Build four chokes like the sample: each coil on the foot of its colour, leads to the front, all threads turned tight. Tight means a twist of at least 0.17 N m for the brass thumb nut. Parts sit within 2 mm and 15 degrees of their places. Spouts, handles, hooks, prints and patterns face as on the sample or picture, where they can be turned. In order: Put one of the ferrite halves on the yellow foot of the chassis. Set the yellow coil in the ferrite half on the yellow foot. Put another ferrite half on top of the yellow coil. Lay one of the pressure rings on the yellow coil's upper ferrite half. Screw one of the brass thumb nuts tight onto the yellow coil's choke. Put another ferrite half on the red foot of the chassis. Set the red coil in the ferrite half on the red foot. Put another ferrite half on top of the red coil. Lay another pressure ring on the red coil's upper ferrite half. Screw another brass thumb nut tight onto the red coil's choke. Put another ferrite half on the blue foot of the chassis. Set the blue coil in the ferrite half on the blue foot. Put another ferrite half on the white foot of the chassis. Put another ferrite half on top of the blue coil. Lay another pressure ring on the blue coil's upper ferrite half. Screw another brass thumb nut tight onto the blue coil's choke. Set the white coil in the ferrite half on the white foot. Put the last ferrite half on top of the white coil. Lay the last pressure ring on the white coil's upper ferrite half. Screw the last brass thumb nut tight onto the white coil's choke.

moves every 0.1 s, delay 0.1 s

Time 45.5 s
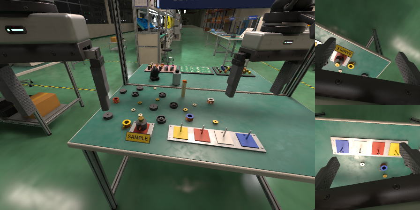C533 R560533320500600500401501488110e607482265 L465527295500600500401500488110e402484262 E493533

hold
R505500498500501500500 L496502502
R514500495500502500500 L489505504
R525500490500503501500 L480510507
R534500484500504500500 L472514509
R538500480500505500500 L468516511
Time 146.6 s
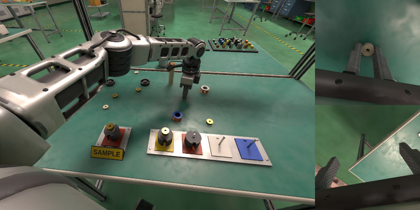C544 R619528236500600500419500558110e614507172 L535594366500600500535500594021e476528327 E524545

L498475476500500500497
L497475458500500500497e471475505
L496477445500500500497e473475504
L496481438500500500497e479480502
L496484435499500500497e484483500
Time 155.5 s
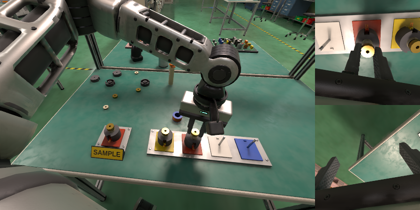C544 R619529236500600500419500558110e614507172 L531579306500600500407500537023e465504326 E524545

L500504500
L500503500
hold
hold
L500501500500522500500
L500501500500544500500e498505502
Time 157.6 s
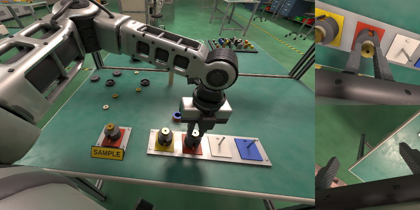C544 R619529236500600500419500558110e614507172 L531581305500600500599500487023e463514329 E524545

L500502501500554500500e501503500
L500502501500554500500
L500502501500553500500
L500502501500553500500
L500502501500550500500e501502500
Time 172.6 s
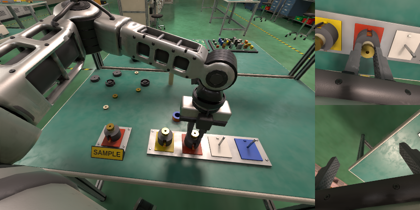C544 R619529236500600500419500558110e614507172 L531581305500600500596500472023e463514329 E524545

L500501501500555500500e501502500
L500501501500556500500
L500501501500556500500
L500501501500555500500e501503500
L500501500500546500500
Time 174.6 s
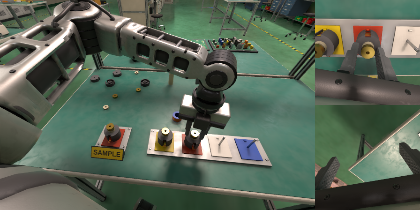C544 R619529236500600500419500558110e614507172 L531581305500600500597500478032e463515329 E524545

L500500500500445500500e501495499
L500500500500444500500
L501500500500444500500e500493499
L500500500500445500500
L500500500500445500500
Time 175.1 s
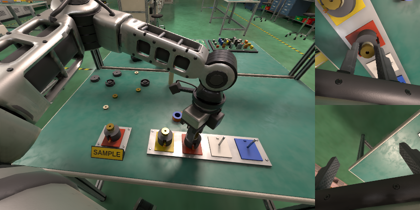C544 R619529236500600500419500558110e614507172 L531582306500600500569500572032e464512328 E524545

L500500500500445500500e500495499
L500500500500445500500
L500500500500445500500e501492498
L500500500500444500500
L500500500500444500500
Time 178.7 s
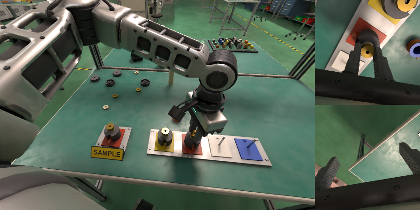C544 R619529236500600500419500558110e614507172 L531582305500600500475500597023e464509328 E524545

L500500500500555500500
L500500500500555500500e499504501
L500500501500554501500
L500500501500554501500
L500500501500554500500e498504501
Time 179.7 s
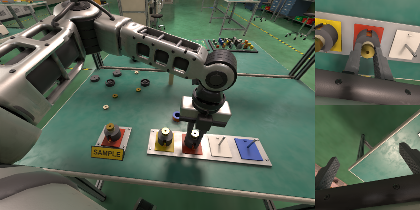C544 R619529236500600500419500558110e615507172 L531582305500600500598500480023e463515329 E524545

L500500501500554501500e502502500
L500500501500553500500
L500500501500544500500
L500500501500532500500
L500500501500525500500
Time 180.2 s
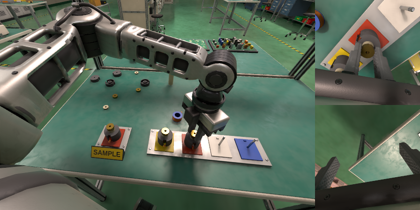C544 R619529236500600500419500558110e615507172 L531582305500600500536500407023e463517329 E524545

L500500501500523500500
L500500501500523500500e499498500
L500500501500523500500
L500500500500516500500
hold
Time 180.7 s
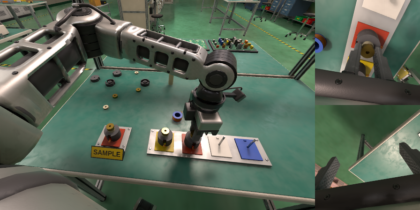C544 R619529236500600500419500558110e614507172 L531582305500600500499500400023e463517329 E524545

hold
L500500500500508500500
L500500500500513500500
L500500500500514500500
L500500500500512500500
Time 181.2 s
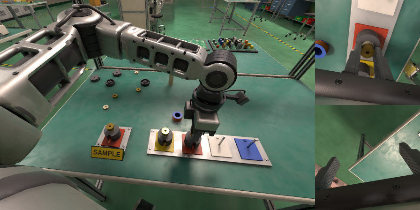C544 R619529236500600500419500558110e614507172 L531582305500600500484500401023e463518329 E524545

L500500500500508500500
hold
hold
hold
hold
L500500500500501500510
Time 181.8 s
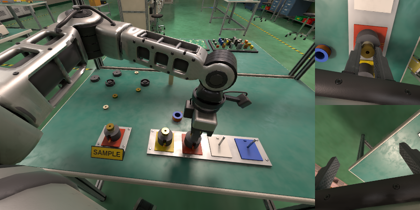C544 R619529236500600500419500558110e615507172 L531582305500600500476500403023e463518329 E524545

L500500500500501500509
hold
hold
L500500500500489500500
L500500500500469500500e499497500
L500500500500455500500
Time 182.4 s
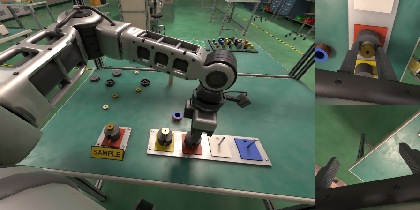C544 R619529236500600500419500558110e615507172 L531582305500600500477500403032e463518329 E524545

L500500500500451500500
L500500500500450500500e501495499
L500500500500449500500
L500499500500449500500
L500500500500450500500e501495499
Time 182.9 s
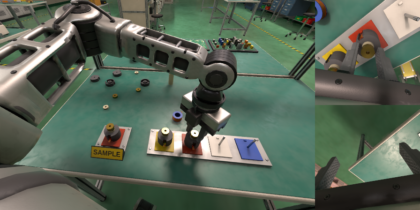C544 R619529236500600500419500558110e615507172 L531581305500600500565500424032e463516329 E524545

L500500500500450500500
L500500500500450500500
L500500500500461500500
L500500501500481500500
L500500500500495501500
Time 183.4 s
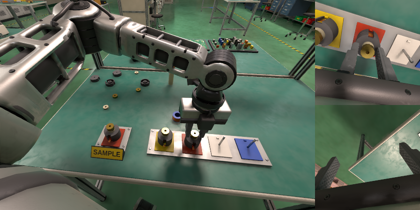C544 R619528236500600500419500558110e615507172 L531581305500600500600500500032e463514329 E524545

hold
L500500500500500500482
hold
hold
hold
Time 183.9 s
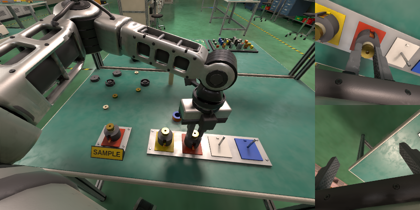C544 R619528236500600500419500558110e614507172 L531581305500600500600500505022e463514329 E524545

L500500500500507500500
L500500500500518500490
L500500500500527500500e500499500
L500500500500530500500
L500500500500531500500
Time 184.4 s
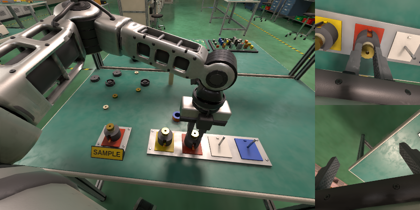C544 R619529236500600500419500558110e614507172 L531582306500600500598500479022e463515329 E524545

L500500500500531500500
L500500500500527500500
L500500500500490500500
L500500500500480500500
L500500500
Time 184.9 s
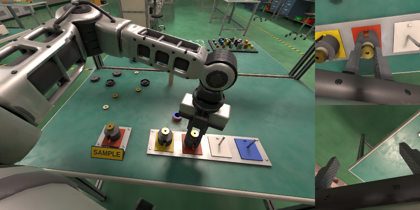C544 R619529236500600500419500558110e614507172 L531582306500600500590500456022e463516329 E524545

hold
hold
L500500500500508500500e499497500
L500500500500518500500
L500500500500523500500
L500500499500521500500
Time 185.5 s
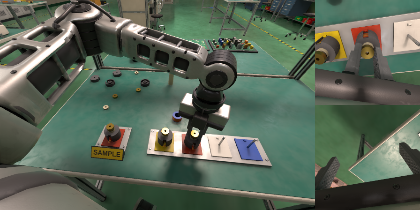C544 R619529236500600500419500558110e614507172 L531582306500600500587500450023e463515329 E524545

L499500500500513500500
hold
L500500500
hold
hold
L500500500500502500510
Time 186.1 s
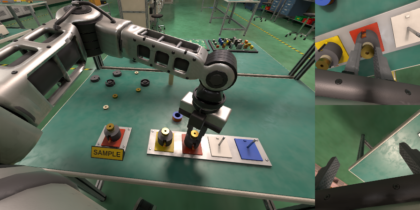C544 R619529236500600500419500558110e615507172 L531582306500600500579500439023e463516329 E524545

L499500500500502500509
hold
L500500500
L500495500500499500500
L500486501
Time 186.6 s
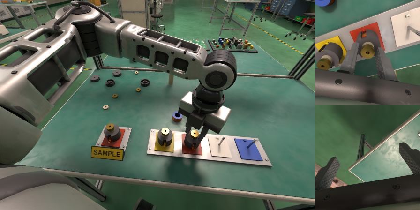C544 R619529236500600500419500558110e615507172 L531582306500600500578500438032e463516329 E524545

L491481510500494500533
L477483524500486500500
L466490537500478500500e458492500
L460498545500472500500
L460503550500466501500
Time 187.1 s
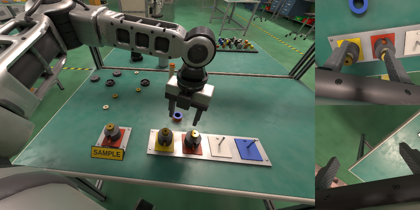C544 R619529236500600500419500558110e615507172 L520574317500600500591500459065e452512329 E524545

L461505553500462501500
L464506554500460500500
L466506555501458500500e477504495
L469505557501458501500e485502496
L473504559501458500500e495503499
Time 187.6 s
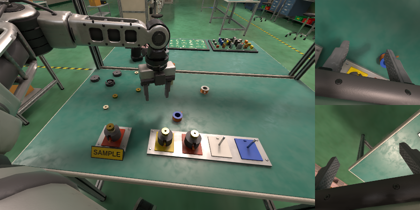C544 R619529236500600500419500558110e615507172 L500577347500600500595500531065e432515327 E524545

L476505561500459500500e504505502
L479505562500461500500e514506505
L483506558501466501500e521507506
L488508552501473501500e529506507
L492509547501479500500
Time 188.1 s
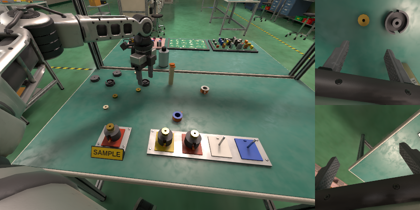C544 R619529236500600500419500558110e615507172 L489580378500600499552501586065e436518328 E524545

L495511537501484500500
L498515525501489500500
L500512513501495500500
L502505505
hold
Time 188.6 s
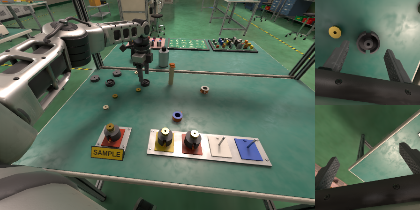C544 R619529236500600500419500558110e614507172 L486586393500600500531500595065e450524331 E524545

L501500500
L500501500
L501509500
L502519500
L502521500
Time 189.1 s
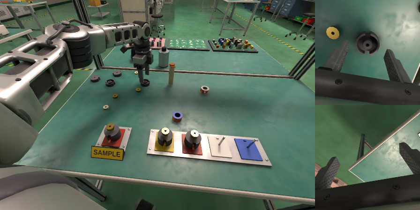C544 R619529236500600500419500558110e615507172 L487588393500600500532500595065e451525331 E524545

L501517500
L500510500
L500505500500500500480
hold
hold
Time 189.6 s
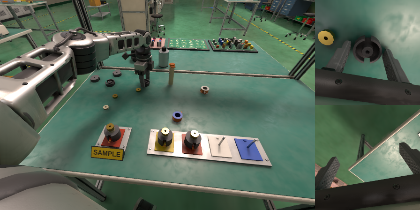C544 R619529236500600500419500558110e615507172 L487595393500600500532500595048e452529331 E524545

hold
L500499500
L500492499500499500496
L501483497500498500500
L503477486500496499500
L505477472500493500500e467479496
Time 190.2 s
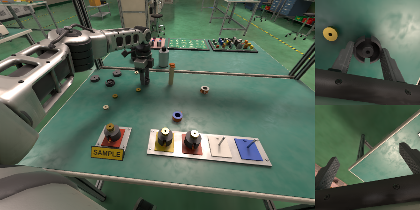C544 R619529236500600500419500558110e615507172 L487590392500600500530500596048e451527331 E524545

L507480460500489500500e465479495
L512486449499486500500e468484493
L517490443499483500500e474489493
L521492442499481500500e485489495
L526492443499479500500
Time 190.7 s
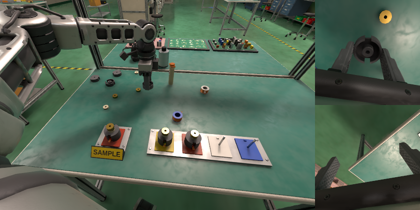C544 R619529236500600500419500558110e615507172 L494582367500600501506499600048e434518328 E524545

L530493445499477500500
L534492447499476500500
L538492450499476500500e523488503
L541493452500476500500e531486503
L544493456500475500500
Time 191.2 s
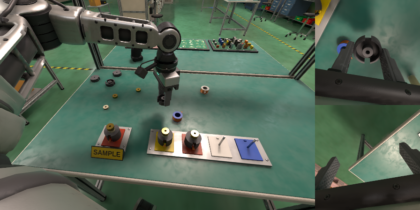C544 R619529236500600500419500558110e615507172 L511578339500600500464500593048e439512328 E524545

L546492459499475500500
L548492462499475499500
L551492464500476499500e551491494
L553492467500476500500e554490489
L554492470500477500500e555493484
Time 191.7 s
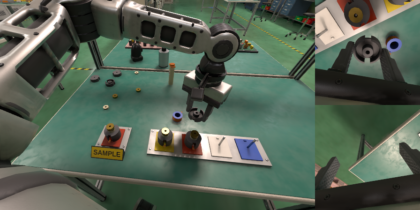C544 R619529236500600500419500558110e615507172 L537574318500600500427500568048e463508327 E524545

L555493473500479499500e554497480
L556494475500481499500e553500476
L556496477500483499500e554503471
L551503480500486500500
L538514486500490500500
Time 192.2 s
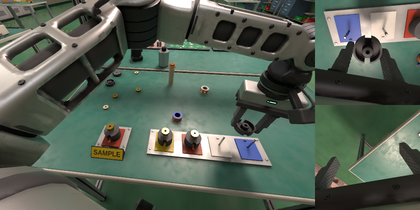C544 R619529236500600500419500558110e615507172 L566571303500600500407500538048e493506315 E524545

L523520493501493499500
L509516499
L502509501
hold
hold
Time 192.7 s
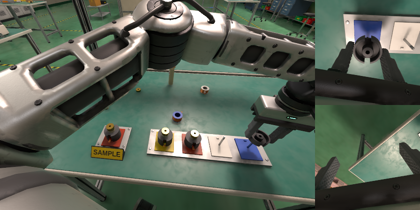C544 R619529236500600500419500558110e615507172 L575578300500600500404500529048e504512308 E524545

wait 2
L500501501
L500502502
L500504502
L500505501
L500506500
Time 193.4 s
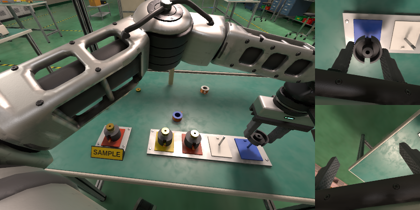C544 R619529236500600500419500558110e615507172 L575579301500600500404500530048e504513308 E524545

L500506500500501500500
L500506500
L500505500
L500505500
L500506501
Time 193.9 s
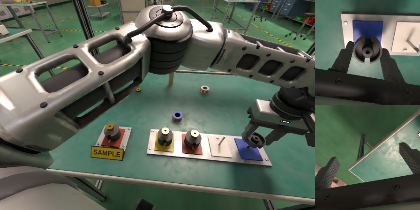C544 R619529236500600500419500558110e615507172 L575582301500600500405500530048e504515308 E524545

L500506501
L500505501
L500505501
L500506501
L500506501
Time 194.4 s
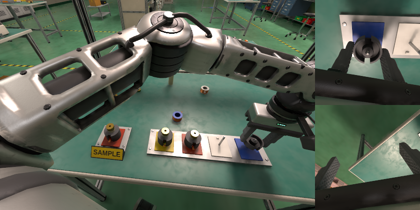C544 R619529236500600500419500558110e615507172 L575585301500600500405500531048e504517309 E524545

L500505501
L500505501
L500506501
L499506501
L499505501
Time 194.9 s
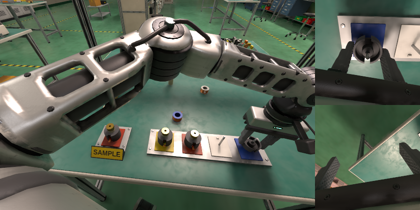C544 R619529236500600500419500558110e615507172 L575588301500600500405500531048e505519309 E524545

L500505501
L500506501
L500505501
L500503501
hold
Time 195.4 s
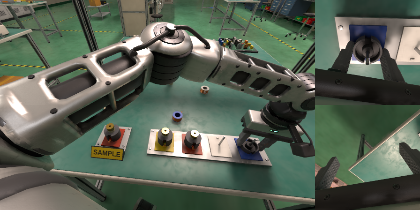C544 R619529236500600500419500558110e615507172 L575591301500600500405500531048e505520309 E524545

hold
Re498497498 L500500500
hold
hold
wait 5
L500500500500500500511
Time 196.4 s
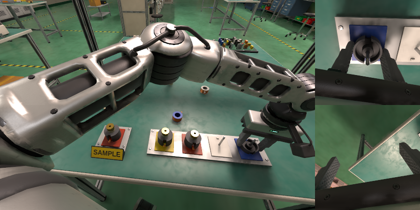C544 R619529236500600500419500558110e614507172 L575591301500600500405500530048e505520309 E524545

hold
hold
hold
L500498500
L500491500
L499481500
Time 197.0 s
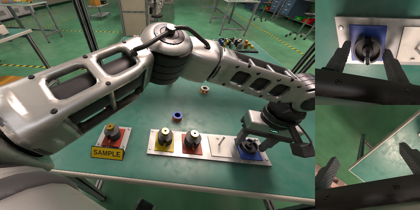C544 R619529236500600500419500558110e614507172 L575591301500600500405500530059e505520309 E524545

L499469501
L495464503500500500495
L482472511500501500500
L468484520500503501500e469484521
L457495526499504501500e460488526
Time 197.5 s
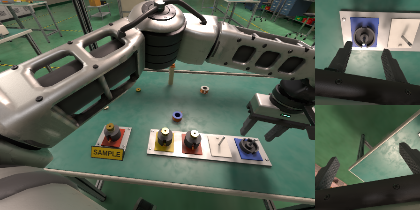C544 R619529236500600500419500558110e614507172 L572577303500600500405500531054e500513312 E524545

L452501529499505500500e453493527
L450505530500506500500e451499525
L450506530500506500500e451499520
L450507530500506501500
L450507530500506501500
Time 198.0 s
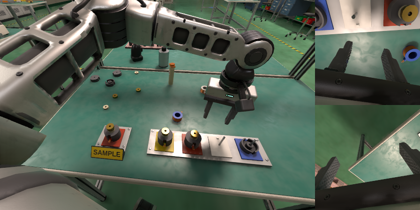C544 R619529236500600500419500558110e614507172 L547577318501600500408501540054e475509325 E524545

L452511529500505501500
L457514526500504500500
L470516517500503500500e473507503
L484515509e488504501
L495509504500501501500
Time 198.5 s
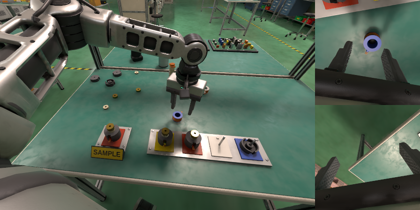C544 R619529236500600500419500558110e614507172 L524583332501600500412501548054e453513329 E524545

L499503501
hold
hold
L501508500
L501515500
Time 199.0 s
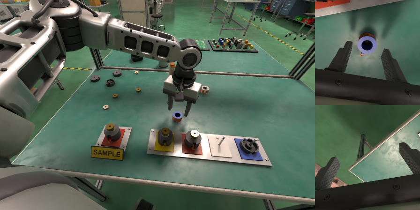C544 R619529236500600500419500558110e614507172 L522586334500600500413500549054e452513330 E524545

L500516500
L500512500
L500507500
L500503500500500500481
hold
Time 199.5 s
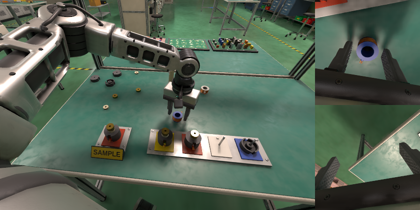C544 R619529236500600500419500558110e614507172 L522592333500600500413500549054e453517330 E524545

hold
hold
L500498500
L501490500500502500497
L503480498500507500500
L513474492500519500500
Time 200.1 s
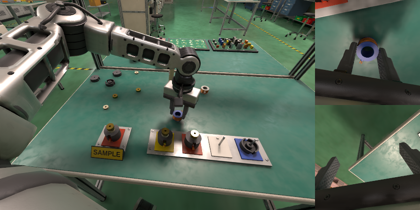C544 R619529236500600500419500558110e614507172 L522589333500600500414500551037e453516330 E524545

L523472486500531500500e519487497
L529477483500537500500e526488496
L530483482500538500500
L528489482500539500500
L528491483500539499500
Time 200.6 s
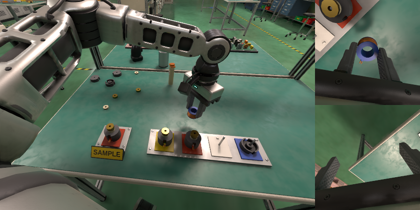C544 R619529236500600500419500558110e614507172 L535578325500600500458500591037e463511328 E524545

L527492484500539499500
L526492485500540500500e525499493
L525493485500540500500
L525492484500539500500
L526492484500539500500
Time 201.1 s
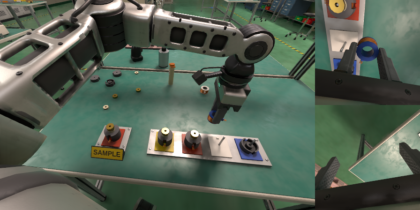C544 R619529236500600500419500558110e614507172 L549574317500600500530500595037e477512325 E524545

L526492484500540499500
L527493484500540499500e526499487
L529493483501539500500
L532494481501539500500
L532499480500538500500
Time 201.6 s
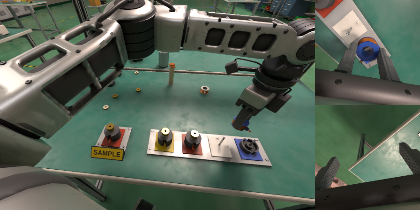C544 R619529236500600500419500558110e614507172 L564570307500600500586500551037e491512318 E524545

L527508483500532499500
L519516488500524499500
L510516494500513500500
L504510498
L501504500
